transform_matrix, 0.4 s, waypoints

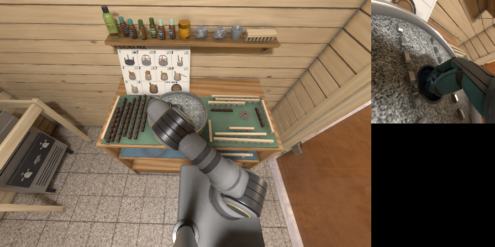R 481 224 41, -1 -5 -100, 61 -79 4, 1, tips 13 32 104, 20 46 105, 5 46 105. Base. Head 2 58. Camera 8 162 719, 53 2 -85, 3 -100 0
matrix: 0.793 0.609 -0.012 0.481 0.608 -0.792 -0.054 0.224 -0.042 0.036 -0.998 0.041; gripper: 0.001; thumb: 0.013 0.032 0.104; index: 0.020 0.046 0.105; middle: 0.005 0.046 0.105
base: 0.000 0.000 0.000
head: 0.032 1.018

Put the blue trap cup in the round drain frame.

matrix: 0.793 0.609 -0.003 0.481 0.608 -0.793 -0.042 0.224 -0.028 0.032 -0.999 0.041; gripper: 0.008; thumb: 0.013 0.028 0.104; index: 0.020 0.051 0.106; middle: 0.005 0.051 0.105
base: 0.001 -0.001 0.000
